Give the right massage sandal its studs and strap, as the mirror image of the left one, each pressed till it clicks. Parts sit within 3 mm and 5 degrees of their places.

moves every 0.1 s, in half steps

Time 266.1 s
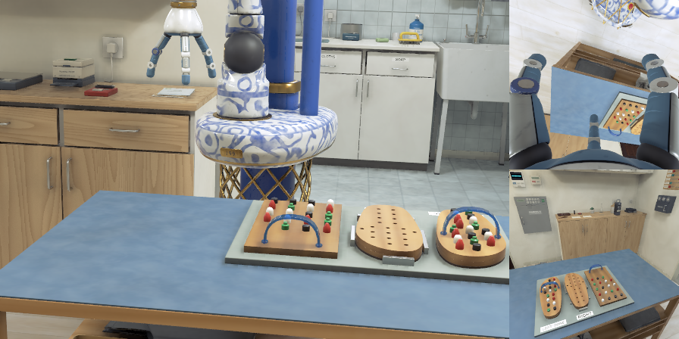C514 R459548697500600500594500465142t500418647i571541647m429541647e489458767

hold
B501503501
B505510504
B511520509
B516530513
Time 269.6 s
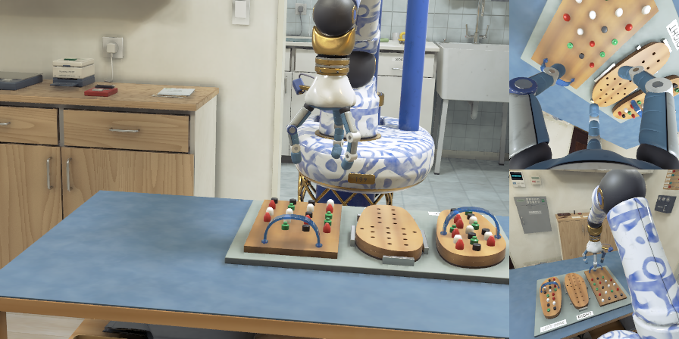C514 R533572592500600501599499511082t500446647i540523647m460523647e557475664

R492552462498486501500t500508500i490494500m510494500
R496544480497488500500t500508500i489494500m511494500
R499528493t500510500i489494500m511494500
R500516497t500512499i489494499m511494499
R500510500t500512499i489493499m511493499
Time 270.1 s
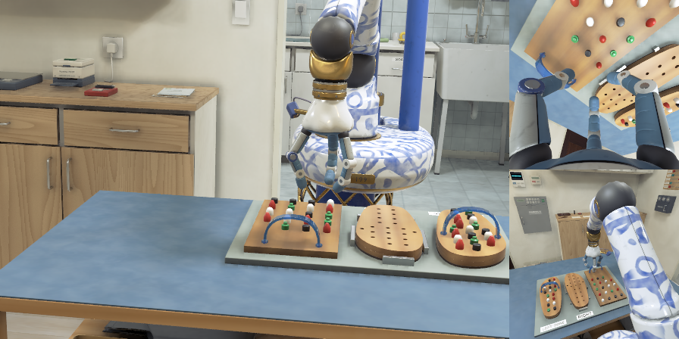C514 R532581588500600500598500518048t500461647i525514647m475514647e555481657

R498510501t500513500i495497500m505497500
R500510500t500512500i496497500m504497500
R500510500t500511500i497498500m503498500
R501510502t500504498i492496497m508496497e507504496
R500510503t500517492i475486486m525486486
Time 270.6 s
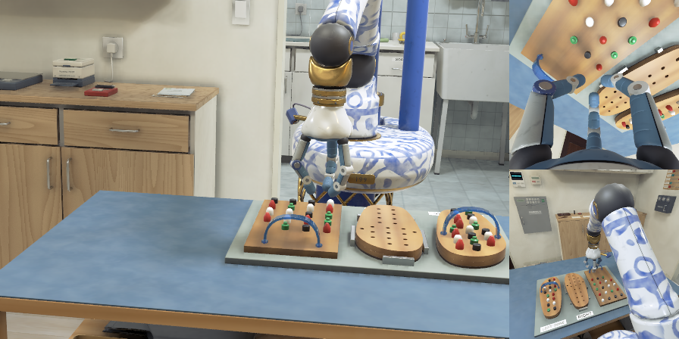C514 R532584588500600500598500518023t500477645i515509645m484509645e555482656

R500508500t500503500i500500501m500500501
R499508498t500512496i487493493m513493493
R500508500t500495505i511507506m489507506
R500508500
R500508500
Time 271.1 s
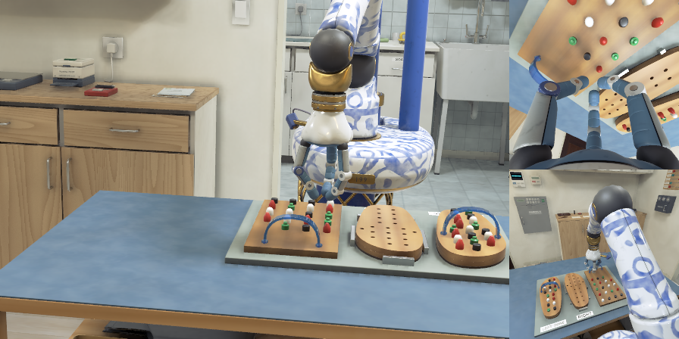C514 R532586588500600500598500518019t500481647i515508646m485508646e555483655

R500508500t500497501
R500508500
R500508500
R500506500
R501506502
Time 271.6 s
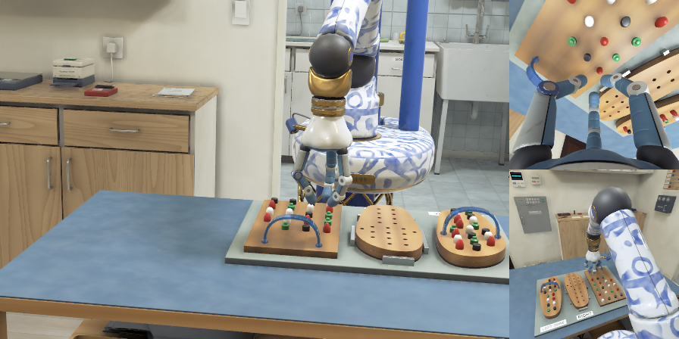C514 R532588588500600500598500518024t500479647i517510647m483510647e555484654

R501506502
R500506500
R500506500
R500504500
R500502500
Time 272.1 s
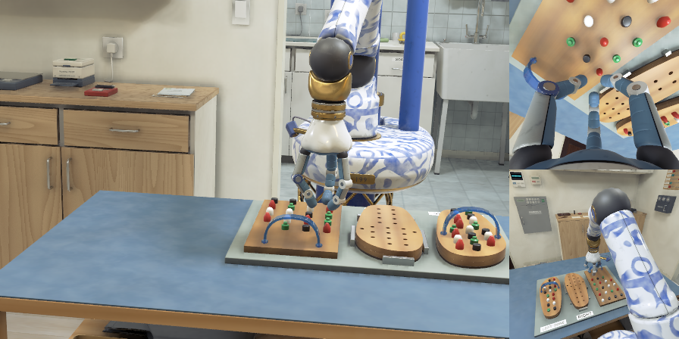C514 R532589588500600500598500518024t500479647i517510647m483510647e555484654

R500502500
hold
hold
hold
R510518505
R518536511
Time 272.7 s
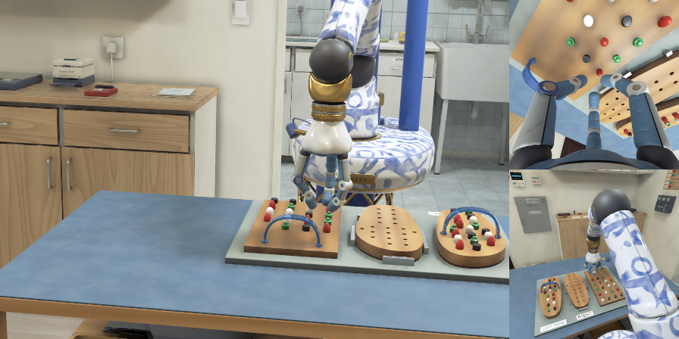C514 R533591589500600500598500518024t500479647i517510647m482510647e555485653

R515542508
R505538503
R500532500
R500526500
R500518503
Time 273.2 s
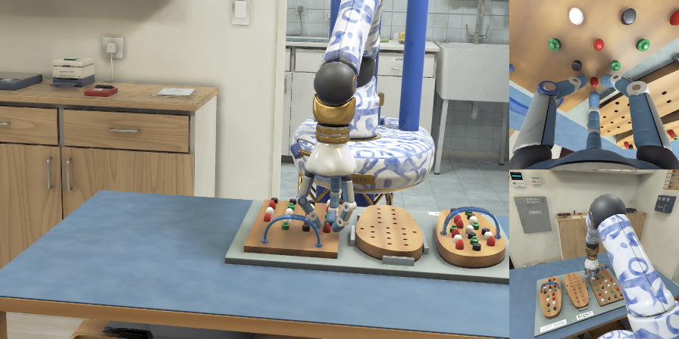C514 R534600590500600500598500518024t500479647i517510647m482510647e555488651

R498512501
hold
hold
Rt500505500i496497500m505497500
hold
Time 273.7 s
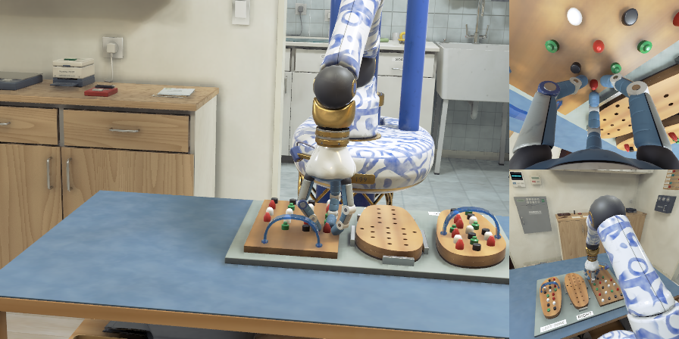C514 R534601590500600500598500518020t500482647i516509647m484509647e555488650

Rt500506500i495497500m505497500
Rt500505500i495498500m505497500
Rt500505500i496498500m505497500
Rt500503500i498499500m505497500
Rt500503498i497498498m503498498
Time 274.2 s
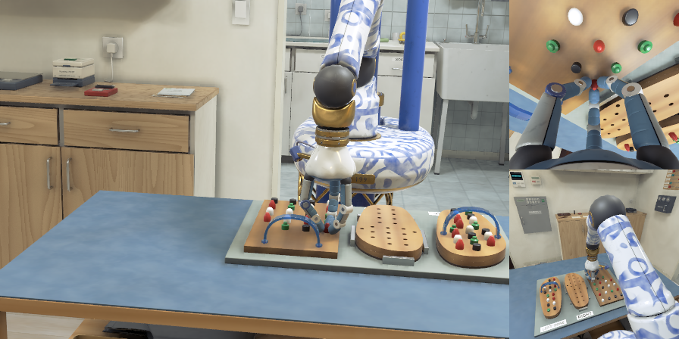C514 R534601590500600500598500518010t500487647i512507647m489506647e555488650

Rt500506496i492496495m507496495
Rt500507496i490495495m508496495
Ri491495496
R500498500i492495496
R500486500
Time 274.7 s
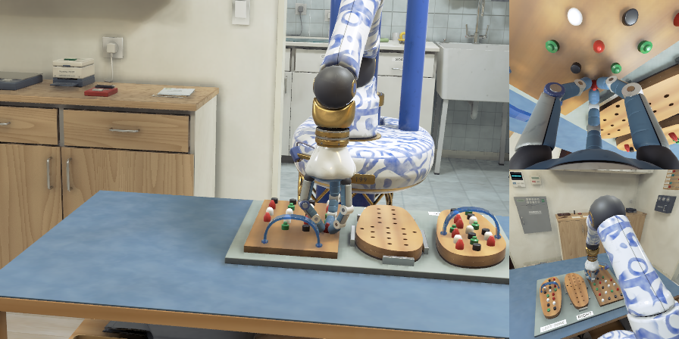C514 R534601590500600500598500518009t500487646i511507646m489506646e555488650

R502468499
R504448499
R522448486500498500500e519484513
R550462466500496500500e530502498
R572480449500496500500e535520483
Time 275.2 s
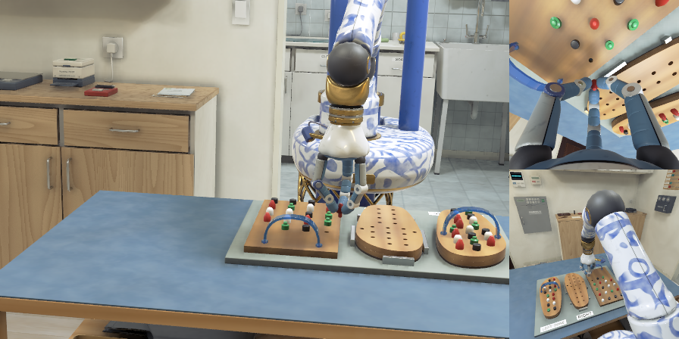C514 R541591585500600500598500520009t500487646i511507646m490506646e559485653

R581494441500496500500
R584498442500496500500
R584500442500496500500
R578500447499494498500
R563502457499494498500
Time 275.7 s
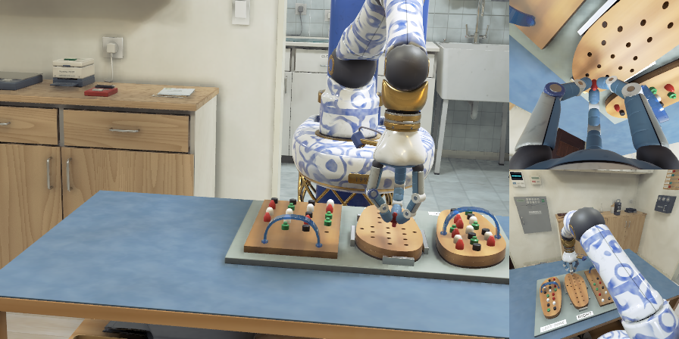C514 R563590570500600500597500524009t500487646i511507646m490506646e567495646

R541504471
R520508486
R505510496
R500508500
hold
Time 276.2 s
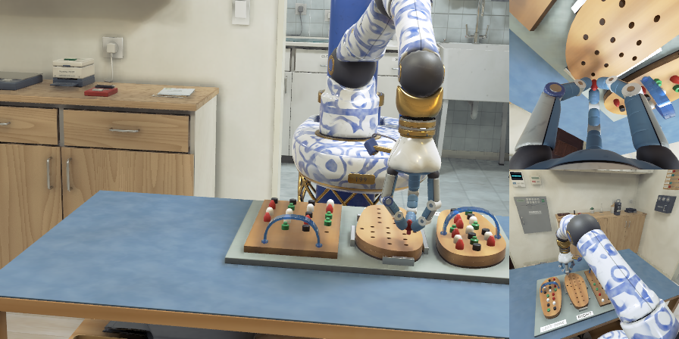C514 R567592568500600500597500525009t500487646i511507646m490506646e569500643

hold
hold
hold
R497512500
R494524500
R496524498
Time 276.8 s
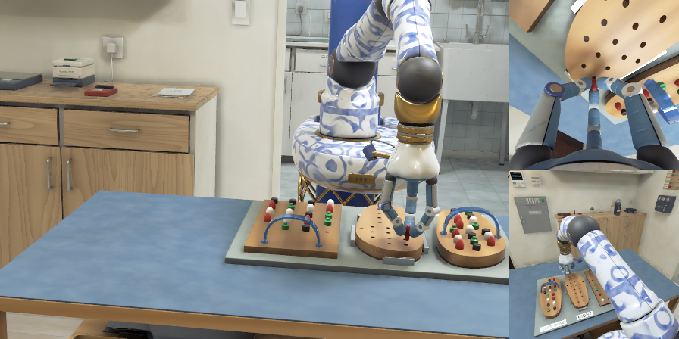C514 R566595567500600500597500525009t500487646i511507646m490506646e569501643

R498518501
R500514500
R500512500
hold
hold
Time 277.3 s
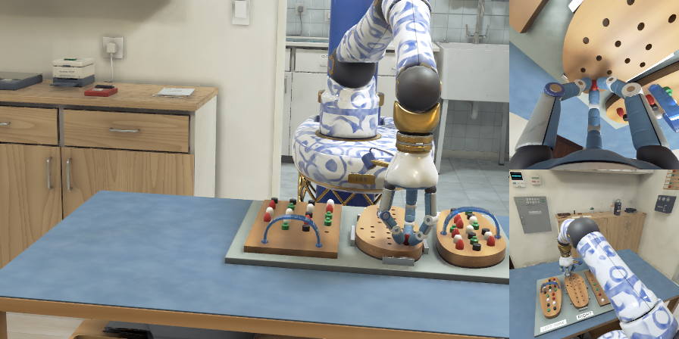C514 R566598568500600500597500525009t500487646i511507646m490506646e569502642

R500500500
hold
Rt500504498i494496497m506497497
Rt500501499i498499499m502499499
Rt500499500i501500500m499500500
Rt500499500i501501500m499501500
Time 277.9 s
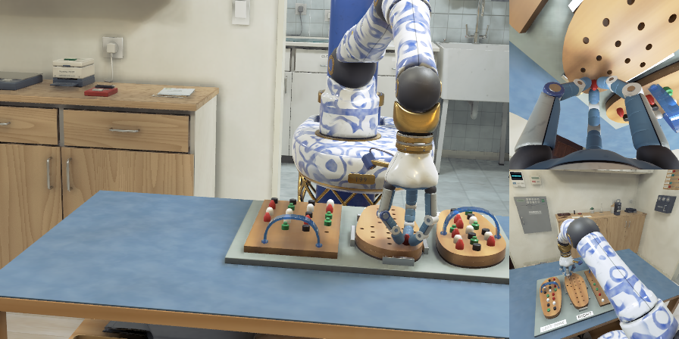C514 R566598567500600500597500525011t500486646i512507647m489506646e569503642

Rt500498500i501501500m498501500
Rt500498500i502501500m498501500
Rt500497500i503502500m497502500
Rm497502500
Rt500498500
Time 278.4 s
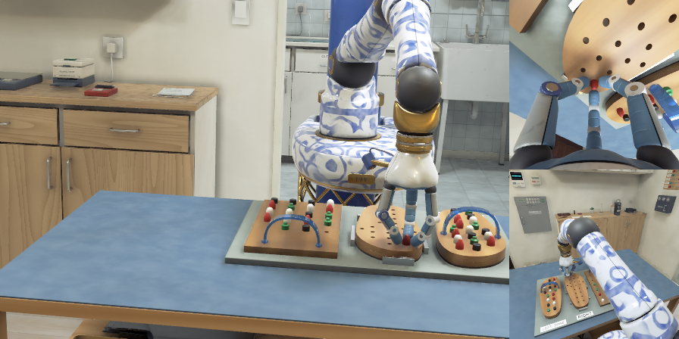C514 R566598567500600500597500525018t500483646i515509647m486508646e569503642

hold
R500496500m499501500
R498482501
R492468506
R466466521
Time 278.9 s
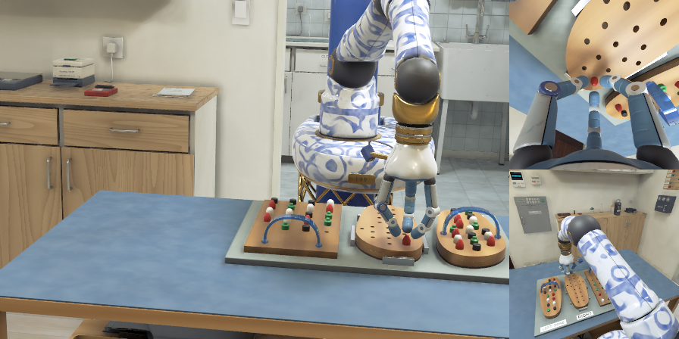C514 R565594568500600500597500525021t500482646i516509647m484509647e568500643

R436476536e480458522
R417488547500502500500
R409496553501506502500
R406498556501508502500
R407498555500508500500
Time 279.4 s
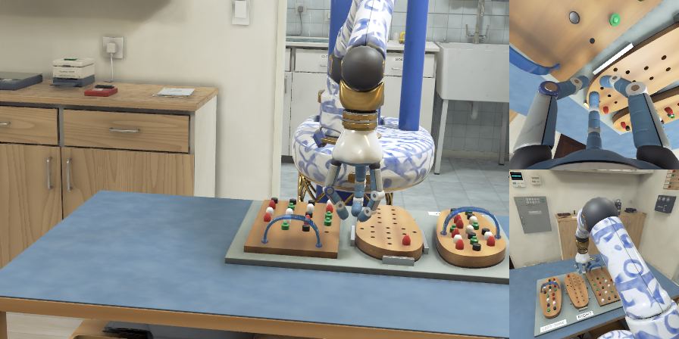C514 R542592581500600499598500521021t500482646i516509647m484509647e560489649

R412500551500508500500
R418500546501508502500
R436506536503508500500
R455510528503508500500e487498503
R476514515e497504497
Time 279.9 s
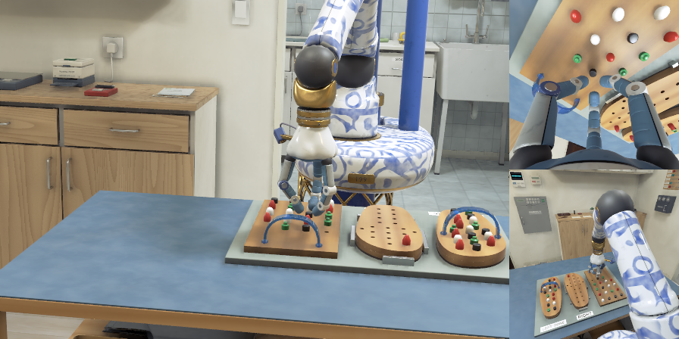C514 R525593591500600500599500514021t500482646i516509647m484509647e552485653

R493512504
R500510500500500500500
hold
hold
R500500500
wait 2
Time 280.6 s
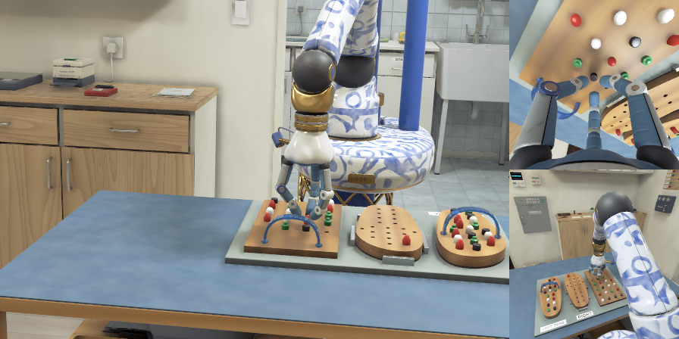C514 R525595591500600500599500514021t500482646i516509647m484509647e552486652

R500512500
R499524498
R499530498
R500526500
R501518502
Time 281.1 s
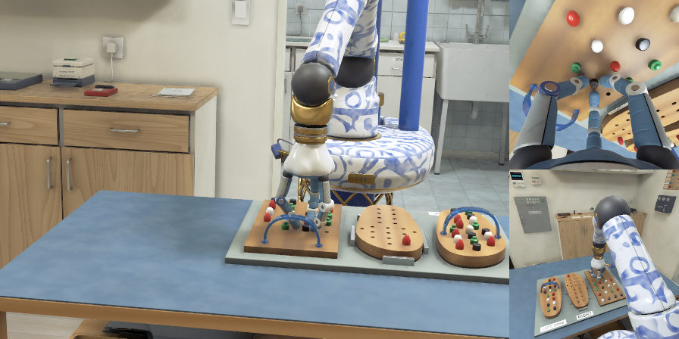C514 R525601591500600500599500514021t500482646i516509647m484509647e551489650

R500510500
hold
hold
R498504501t500504500i496498500m504498500
hold
R500504500t500504500i496497500m504498500
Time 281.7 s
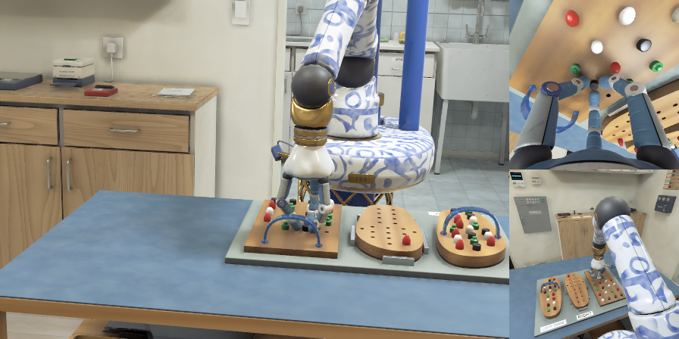C514 R525601591500600500599500514015t500485646i513508646m486508646e551489650

Rt500504500i496497500m504497500
Rt500504500m504497500
Rt500499500i501500500m504497500
Rt500502499i496498498m503498498
Rt500506497i492496496m507496496
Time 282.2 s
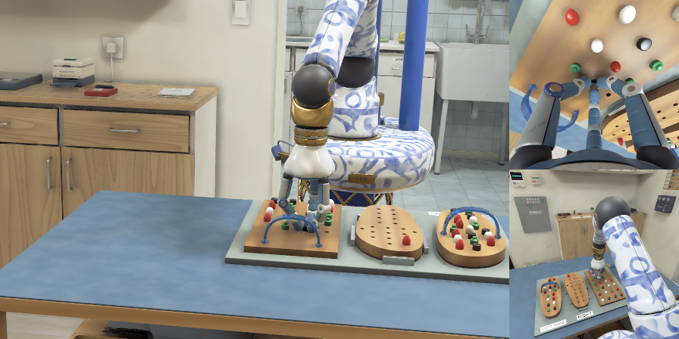C514 R525601591500600500599500514011t500486647i512507647m490506647e551489650

R498498501t500507497i491495496
R498486501i492495496m507496496
R502466499
R506446498
R525446484
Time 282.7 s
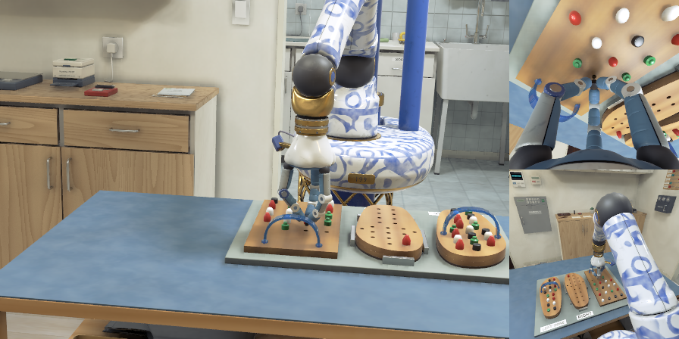C514 R525595591500600500599500514009t500487646i511506646m490506646e551486652

R556464463500498500500
R578484447500496500500
R589496441500494500500e545530475
R590498439500494500500
R593500440500496500500
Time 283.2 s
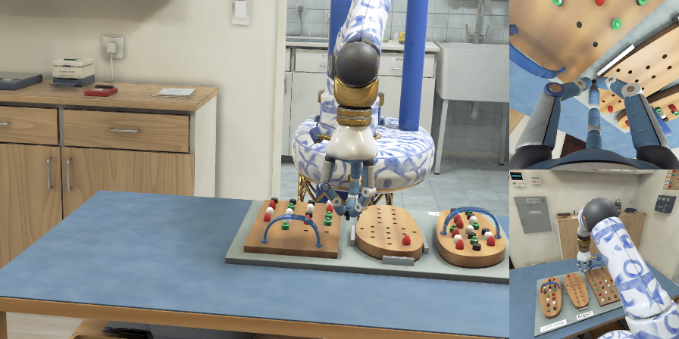C514 R544590578500600500598500518009t500487646i511506646m490506646e561491649

R583502446499496498500
R566508457499494498500
R542512472
R520514486
R505512496
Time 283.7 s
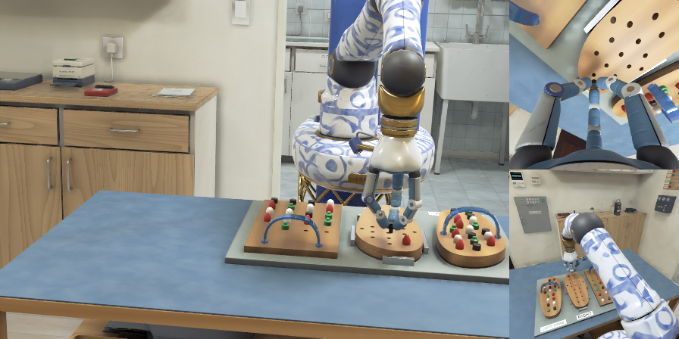C514 R559592568500600500598500521009t500487646i511506646m490506646e566499643

hold
R498502501
hold
hold
R500500500
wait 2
R500508500
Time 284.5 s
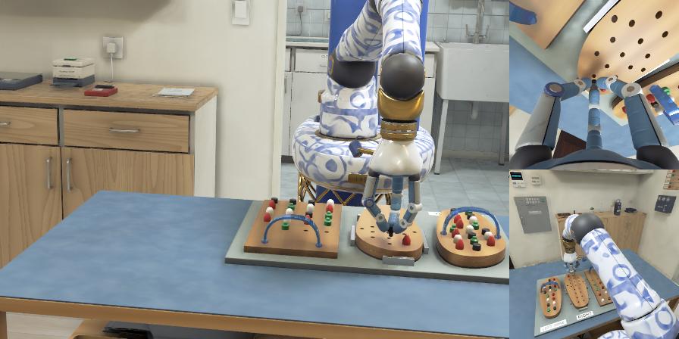C514 R559594568500600500598500521009t500487646i511506646m490506646e566500643

R498518501
R498520501
R500514500
R500512500
R500512500
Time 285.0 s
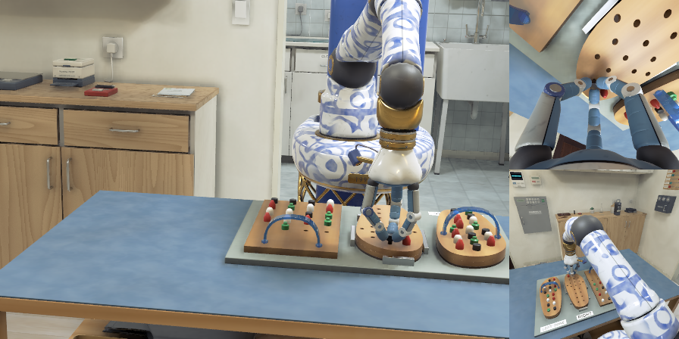C514 R559598568500600500598500521009t500487646i511506646m490506646e566501642

R500510500
hold
hold
Rt500505498i494496497m504497498
Rt500502499i498499499m501499499
Rt500499500i501500500m499500500
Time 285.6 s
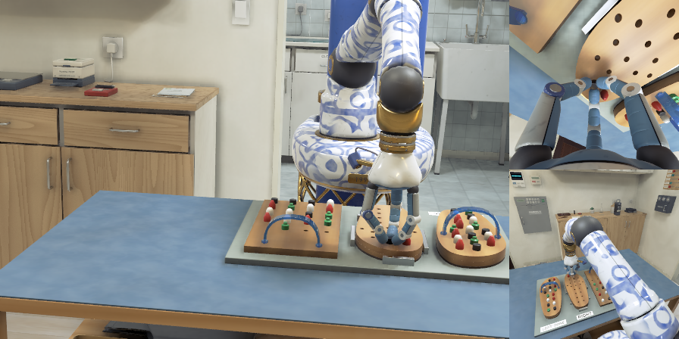C514 R559599568500600500598500521010t500487646i511506646m489506646e566502642

Rt500499500i501501500m499501500
Rt500498500i502501500m499501500
Rt500498500m498501500
Rt500496500i503502500m497502500
Rt500497500m496502500
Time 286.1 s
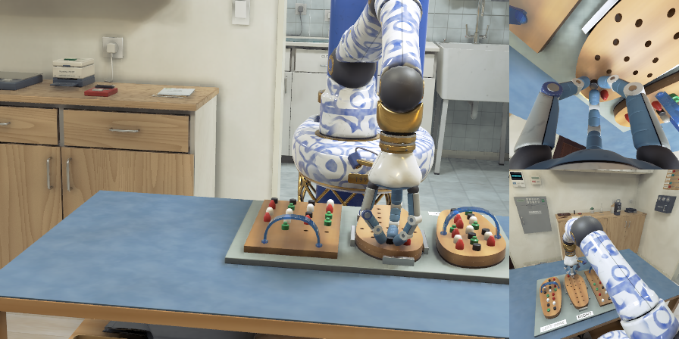C514 R559599568500600500598500521016t500483647i514508647m487508646e566502642

hold
hold
R500498500
R498484501
R494470505
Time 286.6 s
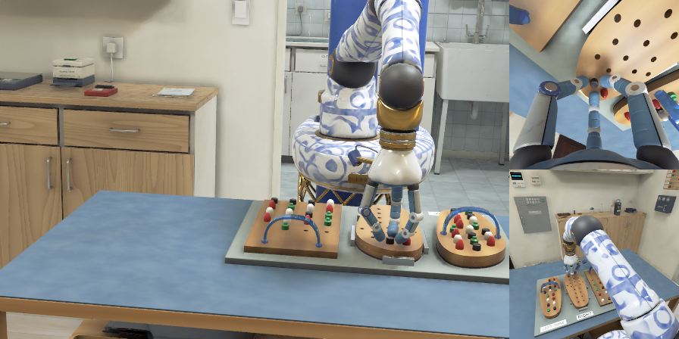C514 R559597568500600500598500521021t500481647i516509647m484509646e566501642

R474466522
R451472541
R432484555e479450531
R422494563500502500500e476456531
R421498564501504502500
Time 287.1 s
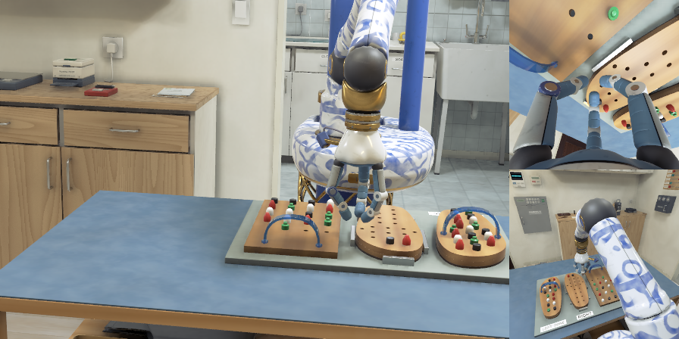C514 R544592581501600499598500520021t500481647i516509647m484509646e561490649

R421498564501504502500
R421500564501504502500
R421500564500504500500
R425500561500504500500
R433500557503504500500
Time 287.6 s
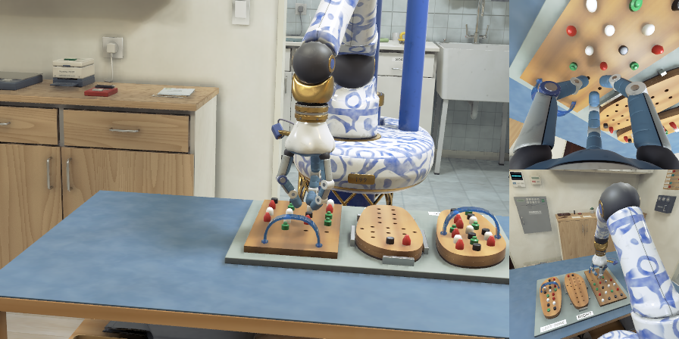C514 R524592597500600499599500516021t500481647i516509647m484509646e552482657

R448506544503504500500
R462510530
R482514516500502500500
R494512505
R498508501
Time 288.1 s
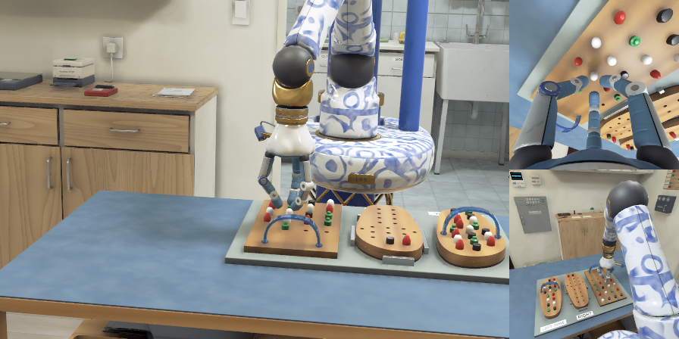C514 R517595603501600500599499514021t500481647i516509647m484509646e547481658

R500504500
R500502500
hold
hold
R500512500
R500524500
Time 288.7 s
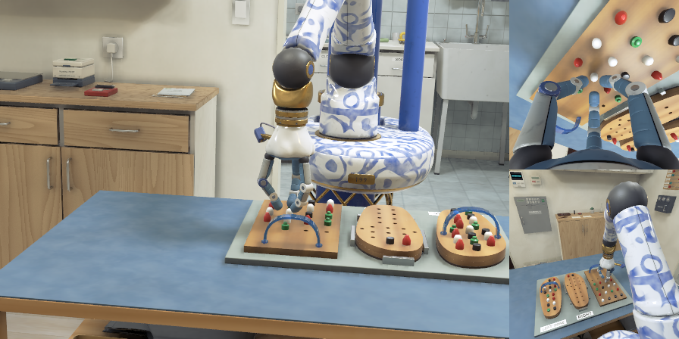C514 R517596603500600500599500514021t500481647i516509647m484509646e547481658

R500530500e504514483
R500526500e506512485
R500518500e501508492
R500510500e499506496
Re499502498
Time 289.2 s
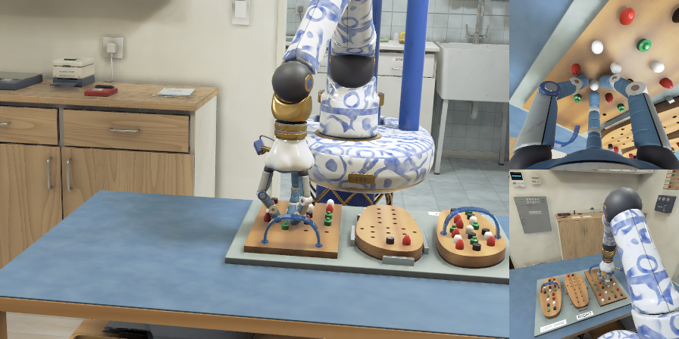C514 R517601603500600500599500514020t500482646i516509646m484509646e547484655

hold
Ri501501500
hold
Rt500502500i498499500m502499500
Rt500504500i497498500m504498500
hold
Rt500504500i496498500m504498500
Rt500504500i497498500m504498500
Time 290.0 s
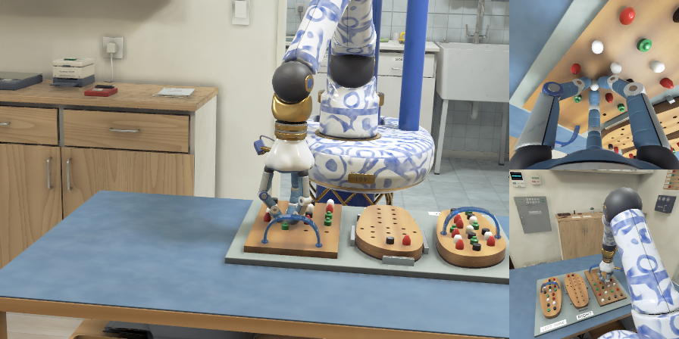C514 R517601603500600500599500514013t500486646i513507646m488507646e547484655

Rt500504500i496498500m504498500
Rt500501499i498499499m502498499
Rt500504497i494496496m506496496
Rt500506497i492495495m508495495
R500494500t500506497
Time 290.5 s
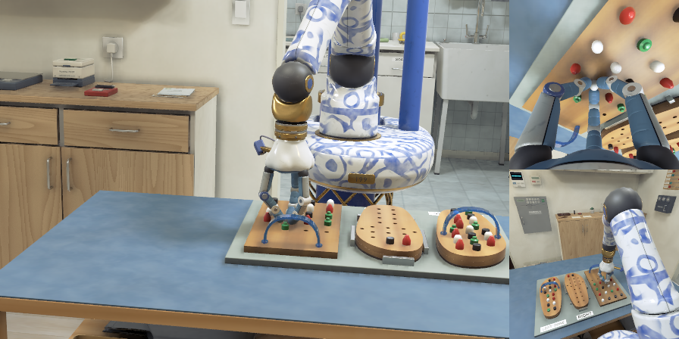C514 R517602603500600500599500514010t500487646i512506646m489506646e547484655

R501480502i493496496m507496496
R503460500
R507448496
R531452481500498500500
R558466466501496502500
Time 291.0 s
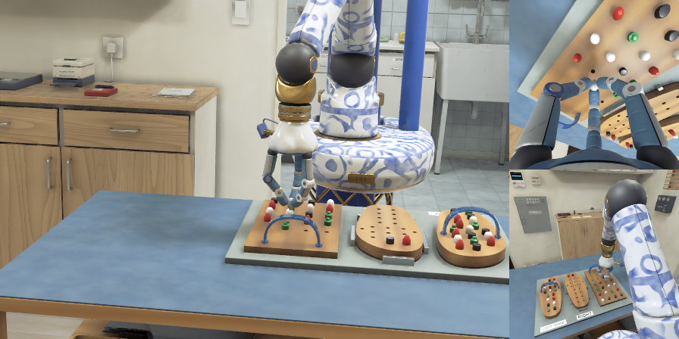C514 R520592601500600499599500514009t500487646i511506646m489506646e549480659

R577484455501496502500
R585494452500496500500
R589500451499496498500
R589500451499494498500
R589500451500494500500e544526478
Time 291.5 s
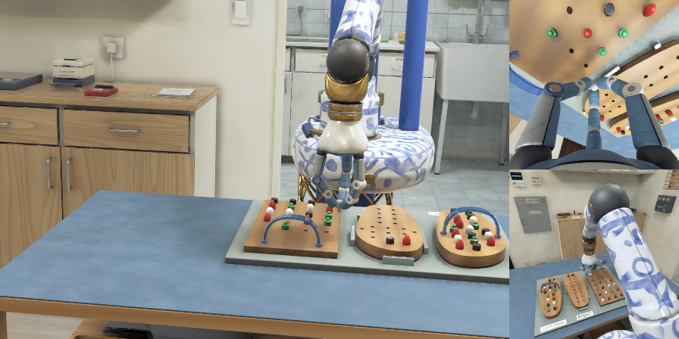C514 R542590589500600500598500519009t500487646i511506646m489506646e559483655

R589500451500496500500e546528477
R588500452500496500500e539530478
R582500454499496498500e533532477
R569506460499494498500
R554510470
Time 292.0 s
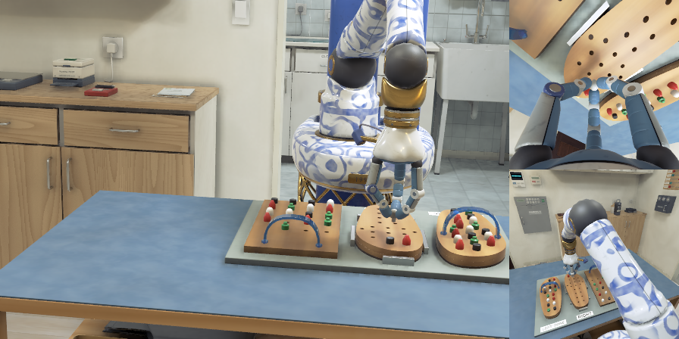C514 R563590577500600500597500523009t500487646i511506646m489506646e569491649

R528512484
R509512495
R500508500
R500506500
hold
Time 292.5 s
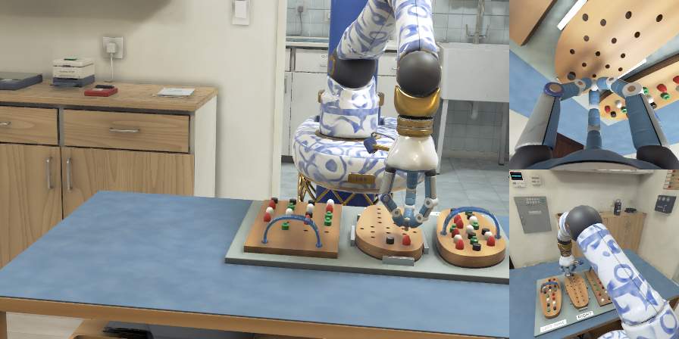C514 R567593575500600500597500524009t500487646i511506646m489506646e571494647

hold
hold
R498510501500498500500
R498520501
R500520500
R500514500
